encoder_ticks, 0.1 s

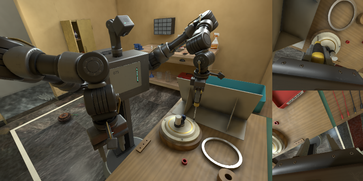R joints 133 34 -122 110 -72 30 -19, 490 -271 248, 0 0 -100, 0 -100 0, 56. L joints 135 31 -123 118 -65 29 21, 460 237 237, 0 0 -100, 47 -88 0, 29. Torso joints 691. Base. Camera 787 -345 634, -75 46 -48, 56 83 -7
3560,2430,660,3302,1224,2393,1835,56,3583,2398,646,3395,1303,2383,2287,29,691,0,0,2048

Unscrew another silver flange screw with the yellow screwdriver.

3562,2431,660,3303,1223,2395,1834,56,3602,2390,620,3395,1328,2391,1919,0,689,0,0,2048
